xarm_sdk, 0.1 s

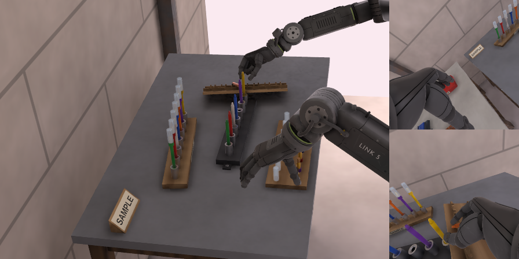R 547 -332 903, 25 80 -54, 92 -37 -12, 10, tips 13 23 105, 13 56 105, 6 37 62, -8 34 55, -18 33 50. L 363 436 1117, 0 0 -100, -100 0 0, 81, tips 13 10 103, 18 -89 104, 3 -90 105, -11 -90 102, -24 -88 86. Base. Camera 217 1435 1929, 23 -80 -56, -97 -22 -9
right.set_servo_cartesian([547.1, -332.1, 902.7, -167.3, -56.1, 57.6])
right.set_gripper_position(108)
right.move_thumb(12.7, 23.3, 104.7)
right.move_index(13.0, 55.6, 105.3)
right.move_middle(5.6, 36.7, 62.0)
right.move_ring(-8.1, 33.6, 55.1)
right.move_little(-18.1, 32.6, 49.8)
left.set_servo_cartesian([363.2, 436.5, 1117.2, 179.9, 0.0, -90.0])
left.set_gripper_position(850)
left.move_thumb(12.6, 10.4, 103.3)
left.move_index(17.7, -89.1, 104.2)
left.move_middle(3.4, -89.6, 105.2)
left.move_ring(-10.5, -90.1, 102.1)
left.move_little(-23.6, -87.9, 85.7)
base.move(0.0, 0.0, 0.0)

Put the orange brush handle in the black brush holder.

right.set_servo_cartesian([546.5, -336.5, 903.8, -157.5, -52.1, 40.1])
right.set_gripper_position(114)
right.move_thumb(12.8, 22.9, 104.6)
right.move_index(12.9, 56.0, 105.3)
right.move_middle(5.5, 36.8, 62.1)
right.move_ring(-8.2, 33.7, 54.9)
right.move_little(-18.0, 32.6, 49.9)
left.set_servo_cartesian([363.3, 436.4, 1117.2, 180.0, 0.0, -90.0])
base.move(0.0, -0.1, 0.0)
